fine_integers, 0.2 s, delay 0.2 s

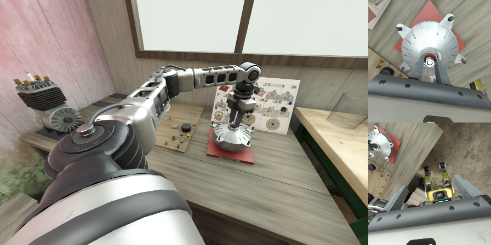R 341 25 488, 0 0 -100, 0 -100 0, 110. L 507 354 142, 0 1 -100, -24 -97 -1, 27. Base. Head 60 35. Camera 85 76 451, 42 71 -57, 86 -51 0
34064,2516,48795,-31412,-3,0,11000,50662,35365,14156,-31112,3725,-17,2700,0,0,0,10400,6024

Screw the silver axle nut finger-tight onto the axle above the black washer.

34047,2501,48801,-31408,0,-6,11000,50653,35363,14159,-29604,-10498,-24,2700,2,-1,0,10381,6014
